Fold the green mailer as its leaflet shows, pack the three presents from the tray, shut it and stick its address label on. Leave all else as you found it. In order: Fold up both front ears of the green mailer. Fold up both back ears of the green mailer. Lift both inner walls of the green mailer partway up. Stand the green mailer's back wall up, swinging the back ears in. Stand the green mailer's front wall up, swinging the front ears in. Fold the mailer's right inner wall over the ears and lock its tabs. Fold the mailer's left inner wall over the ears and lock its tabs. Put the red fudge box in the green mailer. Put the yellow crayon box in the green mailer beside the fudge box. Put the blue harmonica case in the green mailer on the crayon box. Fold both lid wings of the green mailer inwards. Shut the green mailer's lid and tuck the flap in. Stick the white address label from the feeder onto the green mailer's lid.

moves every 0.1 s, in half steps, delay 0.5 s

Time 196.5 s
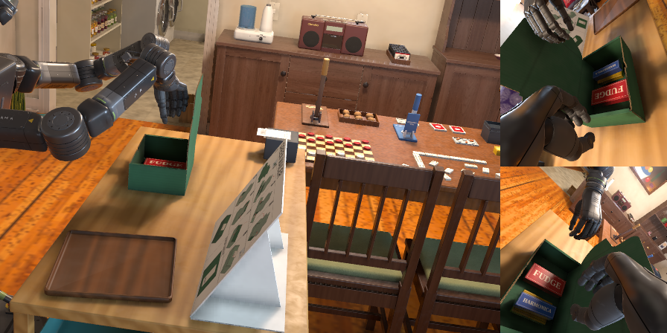C522 R457636667510599513515486598030t515525624i521570625m504570625r488568622l472570609e408628584 L449658726513599494455511589015t516466623i521439624m504435624r488434621l472432609e373651776

R513472468522522518500t500504499i500498500m500498500 L516490510476482514500
R513488466523522521500t500498500m500500501 L518490511474482514500
R511496468523522521500t500501500i500499500m499500500 L518492511474482514500
R511500466523524521500t500506499i500497499m500498499 L518492511473480516500
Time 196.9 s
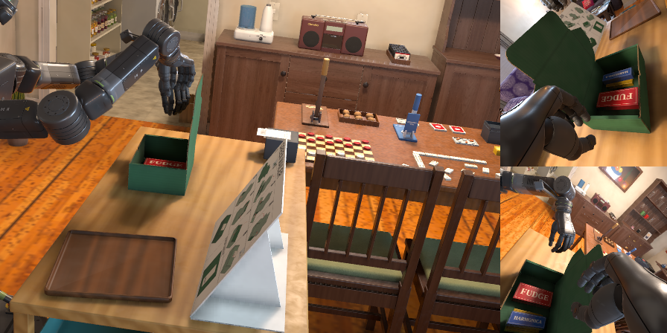C522 R458619663502597524527476593024t515528624i521567625m504566625r488566622l472568609e407622585 L452657728507598482446519582022t515471625i521435625m504435625r488434621l472432609e374652776

R511500468524524519500t501512497i500495499m500497498 L517492513475480516500
R511500468526524519500t501510498m500497499 L517492513475482516500
R511502468525524521500t500493502i500502501m500502501 L516492510473482516500
R511502466525524521500t499489503e488528460 L516494510473482516500
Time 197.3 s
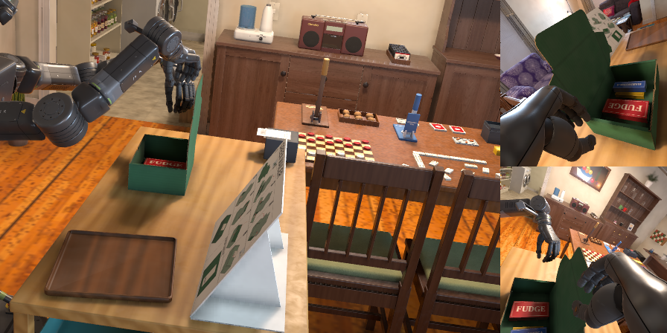C522 R462613657493591542547466581021t515530623i521566625m504565626r488566622l472568609e406625577 L456656730500593463433527569022t515471624i521435625m504435625r488434621l472432609e374653775

R509502467523522521500i500503501 L516492510473482516500
R509500467524522519500 L515492512473480516500
R509500467524524519500 L515492512474480514500
R509500467523524521500 L515494512476482514500
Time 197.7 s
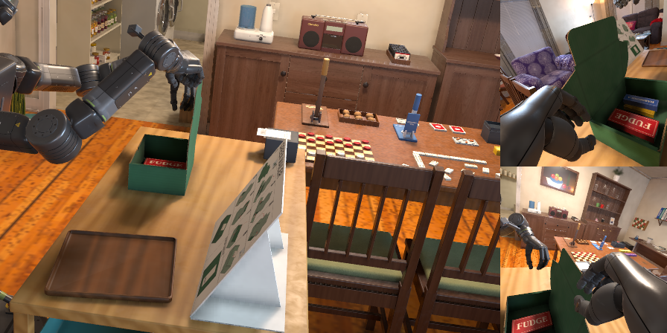C522 R464613652490582556563462567008t516539621i521562624m504563624r488566622l472568609e405630571 L459654732496585448423530556022t515471624i521435625m504435625r488434621l472432609e375655775

R508502469525522521500 L516494510473482516500e498504499
R511506468525524521500 L516494508473482516500
R511510468524524519500 L516494510473480516500
R508524469523524521500 L514494510473480516500
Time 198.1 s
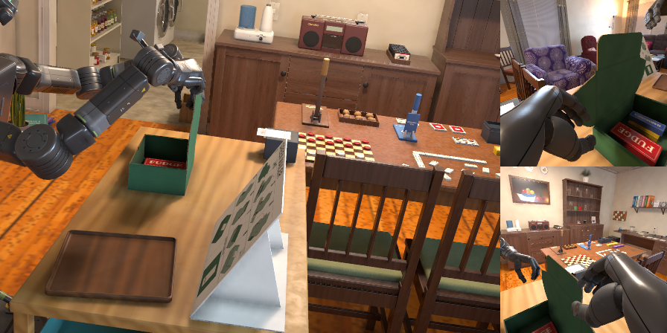C522 R467613645490567573580462546022t515529624i521565625m504565625r488566622l472568609e401638561 L464653734495571430412530536022t515471624i521435625m504435625r488434621l472432609e374657774

R508538469525522521500 L514492510473482516500
R508556469525522521500 L514492508473482516500
R508572469524524519500 L516494508475482516500
R508588471524524519500 L514494510475482516500
